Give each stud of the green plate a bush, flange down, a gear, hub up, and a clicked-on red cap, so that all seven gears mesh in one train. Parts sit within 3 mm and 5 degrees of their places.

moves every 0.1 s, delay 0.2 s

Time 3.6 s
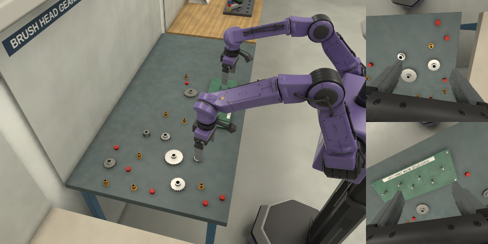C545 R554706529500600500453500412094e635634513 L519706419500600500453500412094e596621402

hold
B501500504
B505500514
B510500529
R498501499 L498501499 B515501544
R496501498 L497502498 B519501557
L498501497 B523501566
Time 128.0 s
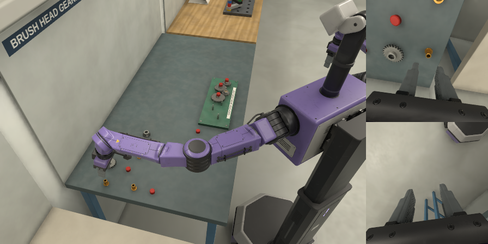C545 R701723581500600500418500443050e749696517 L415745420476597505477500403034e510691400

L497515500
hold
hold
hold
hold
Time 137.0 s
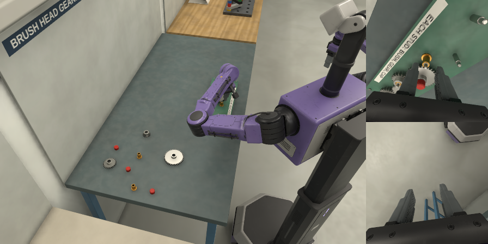C545 R701723581500600500418500443050e749696517 L548749542493597523405500470034e514707454

L450496459496500499500e484490452
L450499458496500499500e487490451
L451500459496500499500e490489452
L451500459496500499500e493488453
L450501459496500499500e496486455
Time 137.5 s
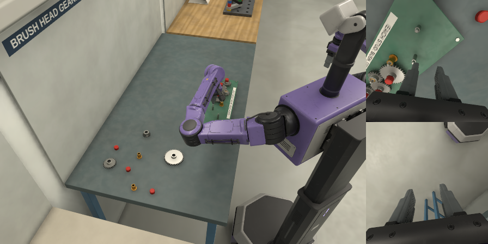C545 R701723580500600500418500443050e749696517 L528744525494598518405500470034e507702432

L450501458496500499500e499486457
L450500459497500499500
L451500459496500499500
L451500459
L451500459496499499500
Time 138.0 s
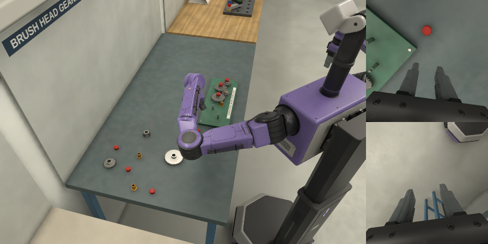C545 R701723580500600500418500443050e749695517 L505744506496599514404500471034e507695413

L451501459496499499500
L451500459496500499500
L451500459497500500500
L451500459497500500500
L451500459497500500500
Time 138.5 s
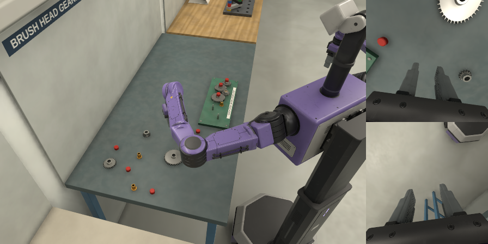C545 R701723580500600500418500443050e750695517 L483744487498600508405501470034e509688401

L451501459496500499500
L451503460496500499500
L453508461
L455515463497500500500
L462521467497500500500e498509508
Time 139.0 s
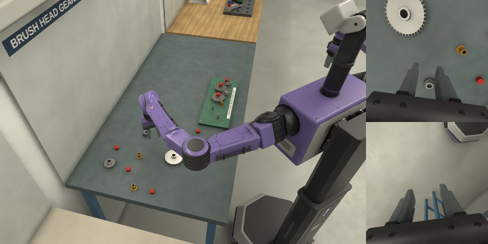C545 R701723580500600500418500443050e750695517 L462745470500600504405501470034e510686399

L474524478e499511508
L486523488
L495514496
L499506500
hold
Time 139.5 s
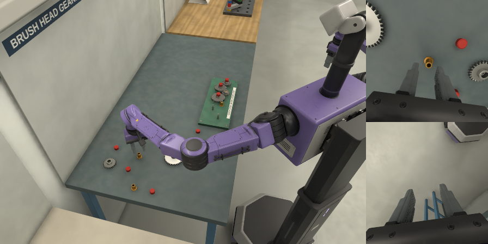C545 R701723580500600500418500443050e749696517 L447754457501600500404501470034e509690401

hold
L500500500
L499502500
L499508500
L500514500
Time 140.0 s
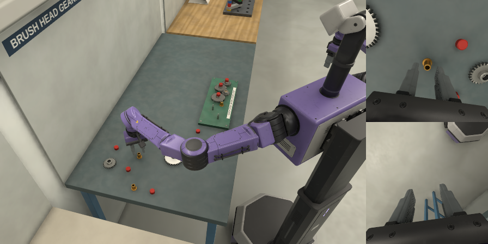C545 R701723580500600500418500443050e749696517 L447755457500600500404500470034e509690401

L500517500
L500515500
L499509500
L500504500
hold
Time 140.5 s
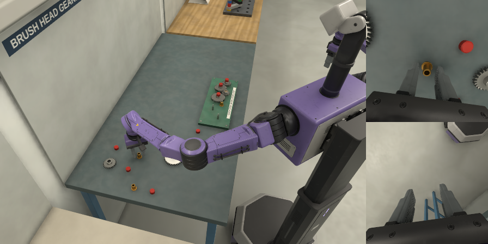C545 R701723580500600500418500443050e749696517 L447761457500600500405500470034e509691402

L500500500500499500466
hold
hold
hold
L501496500
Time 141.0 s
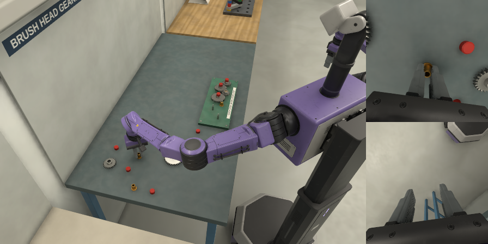C545 R701723580500600500418500443050e749696517 L446762457500600500405500469015e509692403

L501487501
L504475503
L512464510500499500500
L522459518500498500500
L533461527499497500500
L539468532499497499500
